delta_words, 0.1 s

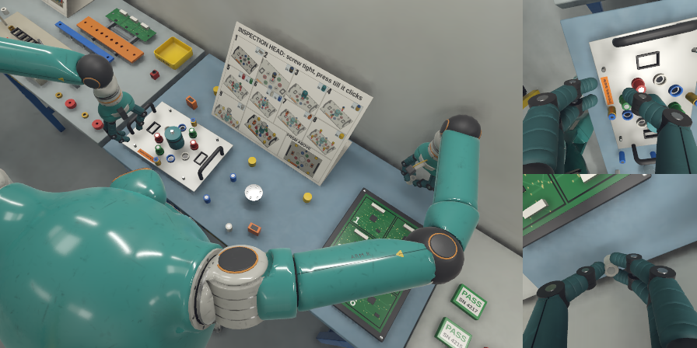R 437 815 380, 2 100 0, -50 1 86, 6, tips 0 -13 144, 12 8 146, -12 11 146. L -348 795 510, 0 100 0, 76 0 65, 30, tips 0 24 145, 12 -23 146, -12 -23 146. Base. Camera 897, 2 90 43, 100 -2 0

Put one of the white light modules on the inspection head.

R left 52 up 26 away 3 ccw 6 close 6t500519490i500486493m500485493 L right 0 open 1t500500500i500500500m500500500 B500500500
